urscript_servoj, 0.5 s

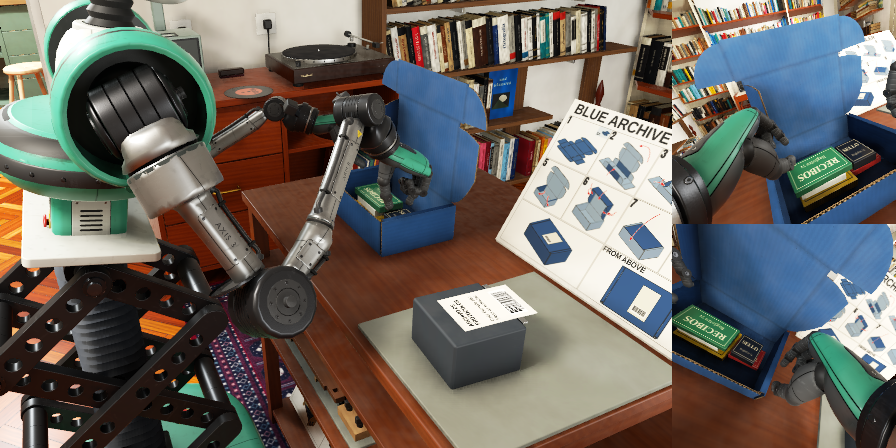R joints 31 24 -21 125 20 -96 38, 501 -127 844, -1 15 -99, 100 -2 -1, 15, tips 15 26 125, 15 68 126, 7 43 72, -10 40 65, -21 40 59. L joints 13 15 -10 122 30 -51 14, 547 85 847, 36 -50 -79, -88 10 -46, 9, tips 15 -29 124, 15 -63 125, 6 -44 74, -10 -40 66, -21 -39 60. Torso joints 182. Base. Camera -4 -962 1298, 37 81 -46, 91 -42 -2
servoj([0.5410, 0.4268, -0.3751, 2.1871, 0.3550, -1.6705, 0.6603]) # right
rq_move(216) # right
set_thumb([0.015, 0.026, 0.125]) # right
set_index([0.015, 0.068, 0.126]) # right
set_middle([0.007, 0.043, 0.072]) # right
set_ring([-0.010, 0.040, 0.065]) # right
set_little([-0.021, 0.040, 0.059]) # right
servoj([0.2248, 0.2552, -0.1695, 2.1289, 0.5224, -0.8959, 0.2363]) # left
rq_move(232) # left
set_thumb([0.015, -0.029, 0.124]) # left
set_index([0.015, -0.063, 0.125]) # left
set_middle([0.006, -0.044, 0.074]) # left
set_ring([-0.010, -0.040, 0.066]) # left
set_little([-0.021, -0.039, 0.060]) # left
set_torso([0.182])
set_base([0.000, 0.000, 0.0000])

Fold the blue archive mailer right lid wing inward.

servoj([0.3635, 0.4097, -0.0339, 2.1595, 0.7148, -1.4609, 0.5720]) # right
rq_move(208) # right
set_thumb([0.015, 0.024, 0.125]) # right
set_index([0.015, 0.070, 0.126]) # right
set_middle([0.006, 0.043, 0.074]) # right
set_ring([-0.010, 0.040, 0.066]) # right
set_little([-0.021, 0.039, 0.059]) # right
servoj([0.3648, 0.2563, -0.2483, 2.2282, 0.2666, -1.4057, 0.3968]) # left
rq_move(244) # left
set_thumb([0.015, -0.033, 0.124]) # left
set_index([0.015, -0.060, 0.125]) # left
set_middle([0.006, -0.044, 0.072]) # left
set_ring([-0.010, -0.040, 0.064]) # left
set_little([-0.021, -0.039, 0.059]) # left
set_base([0.000, 0.000, 0.0002])
